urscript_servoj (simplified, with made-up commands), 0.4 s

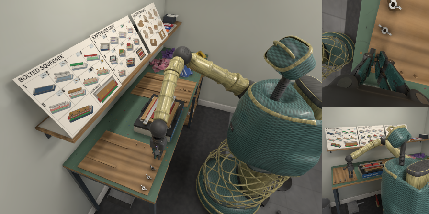R joints 117 6 65 98 -65 -67 8, 645 194 57, 0 0 -100, 96 -29 0, 12. Torso joints 493. Camera 602 747 937, 5 -74 -68, -100 -8 2
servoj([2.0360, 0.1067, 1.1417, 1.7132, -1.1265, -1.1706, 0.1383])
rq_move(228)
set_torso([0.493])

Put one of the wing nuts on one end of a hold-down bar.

servoj([2.1171, 0.1512, 1.2201, 1.6918, -1.0402, -1.2846, 0.0904])
rq_move(255)
